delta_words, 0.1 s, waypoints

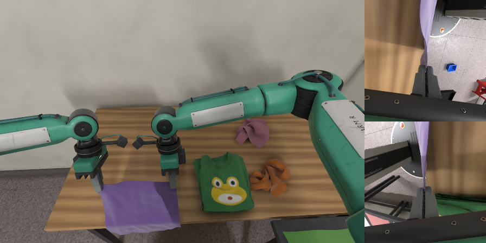R -27 525 239, 8 91 -42, -5 42 91, 2. L -256 526 229, 3 91 -42, 5 -42 -91, 2. Base. Head -3 46. Camera 1432, 0 72 70, 100 0 0

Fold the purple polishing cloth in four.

R left 2 down 15 away 46 tipaway 4 close 2 L left 3 down 15 away 46 tipaway 4 close 2 B500499500 E495499
